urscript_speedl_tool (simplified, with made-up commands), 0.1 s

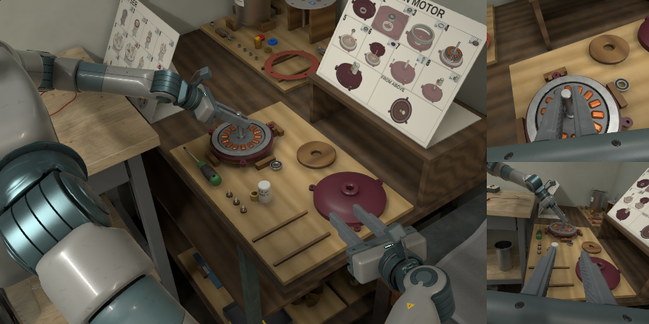R 136 802 738, -34 26 90, 93 0 36, 40. L -74 947 1250, 71 67 23, 30 0 -95, 14. Base. Camera 1055, -5 66 75, 100 8 0

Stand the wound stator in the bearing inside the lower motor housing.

right: speedl(in_tool([0.000, 0.000, 0.000, 0.00, 0.00, 0.00]), a=5)
right: rq_move(175)
left: speedl(in_tool([0.000, 0.000, 0.000, 0.00, 0.00, 0.00]), a=5)
left: rq_move(255)
set_base([0.000, 0.000, 0.00])
